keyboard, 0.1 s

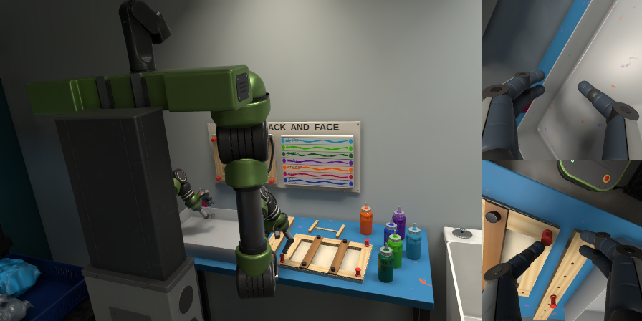R 58 737 1186, -7 100 6, -100 -7 -6, 49, tips 0 -33 146, 12 34 147, -12 32 147. L -207 718 1555, 52 64 56, 14 59 -80, 46, tips 0 32 145, 12 -31 147, -12 -31 147. Base. Camera 805, -3 30 95, 100 10 0

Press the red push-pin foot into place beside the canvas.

R> a1 f5 s1 q1 l1
